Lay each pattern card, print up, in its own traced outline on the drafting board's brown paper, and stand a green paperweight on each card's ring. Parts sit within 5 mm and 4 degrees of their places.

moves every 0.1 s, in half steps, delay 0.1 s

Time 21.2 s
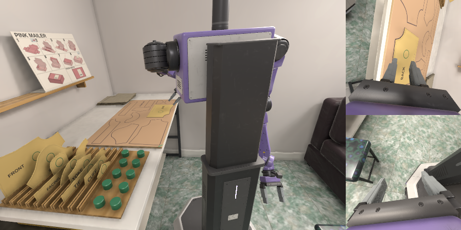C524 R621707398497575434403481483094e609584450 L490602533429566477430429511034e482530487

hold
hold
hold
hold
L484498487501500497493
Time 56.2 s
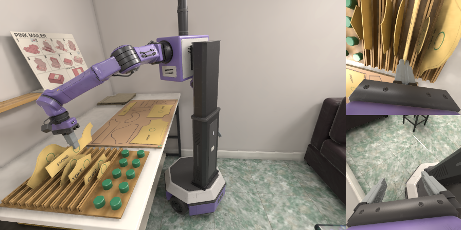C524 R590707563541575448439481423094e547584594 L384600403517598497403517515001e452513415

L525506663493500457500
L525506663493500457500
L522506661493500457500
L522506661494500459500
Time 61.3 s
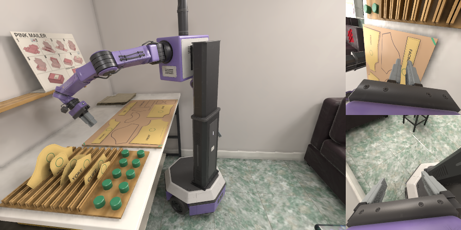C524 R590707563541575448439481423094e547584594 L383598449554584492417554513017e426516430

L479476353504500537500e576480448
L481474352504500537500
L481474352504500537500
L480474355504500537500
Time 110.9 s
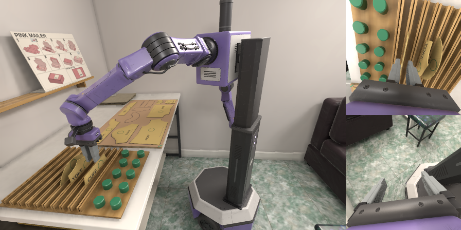C524 R640707522542575449439481423094e597584553 L413601377500600500401500516020e488507380

hold
L503524501
L501546502
L501562502
L498560501
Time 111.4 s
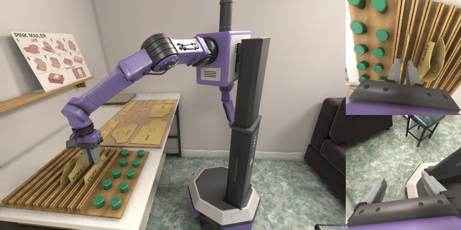C524 R641707522542575449439481423094e597584553 L413604377500600500401500516020e487507380

L499544498
L500524500501500502480
hold
hold
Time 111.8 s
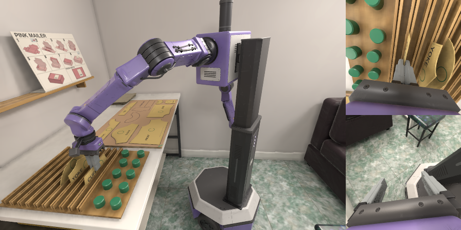C524 R640707522542575449439481423094e597584553 L413611377499600500401499516001e484510382

hold
L500498500
L500484500
L501466502
L503442512499506498500
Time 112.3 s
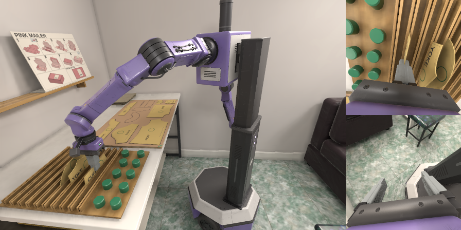C524 R640707522542575449439481423094e597584553 L413611377499600500401499516001e484510382

L508428529498514496500
L514434561499528492500e519470492
L521450595497542488500e507480497
L526472621497554486500
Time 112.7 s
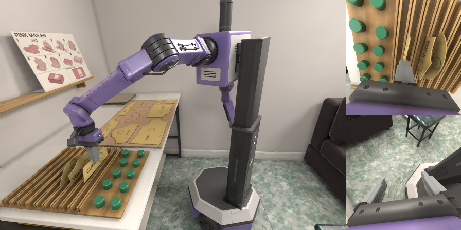C524 R640707522542575449439481423094e597584553 L414602381500600500402500521001e488507380

L526486638494562485500
L529496646492568486500
L530502648490568485500
L529504650490568485500
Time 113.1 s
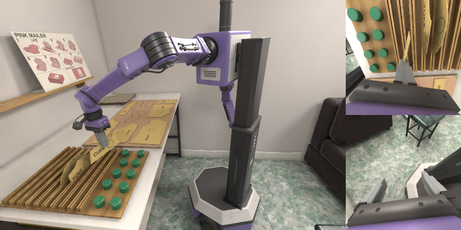C524 R640707522542575449439481423094e597584552 L418598400507600496413508549001e486506381

L528504648488568487500
L526502649488568487500
L528502648487568490500
L526502649485568491500
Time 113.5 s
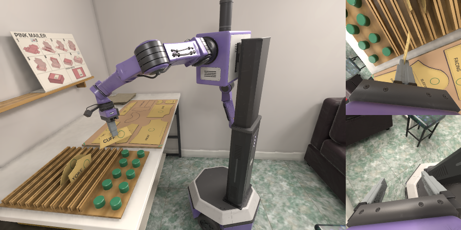C524 R640707522542575449439481423094e597584552 L422599422511599487437517575001e480512385

L525502647484570493500
L523504648484570493500e437562579
L523502648483570496500e439564589
L523504648483568496500e442566601
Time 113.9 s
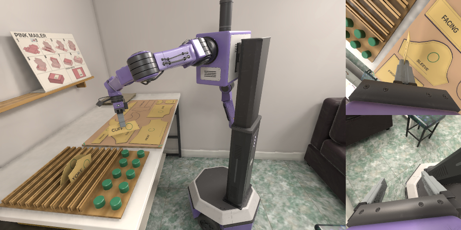C524 R641707522542575449439481423094e597584552 L426599445508597475468526591001e470519395

L522502649482568499500
L522502649483568500500
L520502651484568502500
L520502651484568504500e467544630
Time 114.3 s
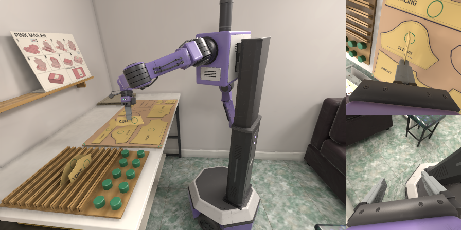C524 R640707522542575449439481423094e597584552 L429600467499594465503535594001e462529411

L519502652483568505500e476542633
L519502652483568507500e486540635
L519502654484568509500e495532636
L519500654487568510500e505530634
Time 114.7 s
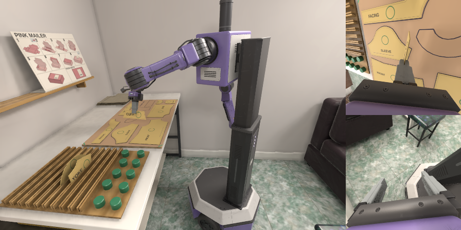C524 R640707522542575449439481423094e597584553 L432600490484590460534543583001e457535431

L520500656487570512500e515528632
L518500657487570512500e525528626
L519502658488570513500e533524623
L517502659491568515500e539520618
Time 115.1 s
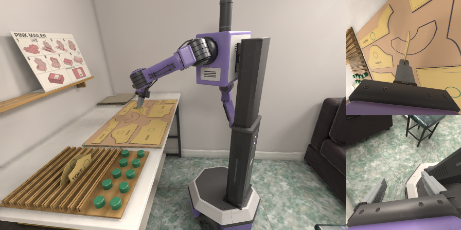C524 R640707522542575449439481423094e597584553 L435600513465586462558552563001e458540451

L520502660493570514500e543514612
L520502660493570516500e547506606
L520502660496570517500e548498602
L520502660496570517500e552492596
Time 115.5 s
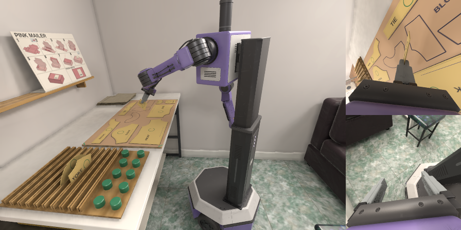C524 R640707522542575448439481423094e597584552 L438601537448581473572559536001e465542469

L519504658499568518500e554490590
L519508652500566517500e555490581
L519518641502560514500e558492574
L517532621501552513500e561496564
